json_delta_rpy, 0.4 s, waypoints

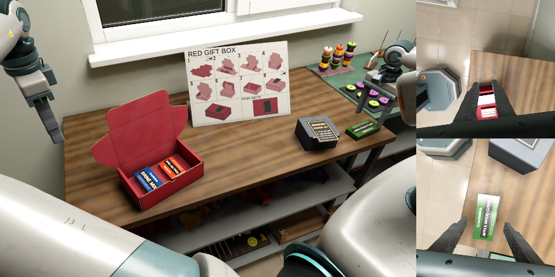R 433 -628 76, 0 0 -100, 100 -9 0, 84. L 653 382 312, 0 0 -100, 100 9 0, 30. Base. Camera 29 357 751, 63 -40 -67, -54 -84 0

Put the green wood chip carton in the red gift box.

{"right": {"position": {"x": -0.1, "y": -0.3, "z": -59.5}}, "left": {"position": {"x": 0.1, "y": 0.1, "z": -0.1}}, "base": {"forward": 0.0, "left": -0.1, "turn_left": 0.0}}
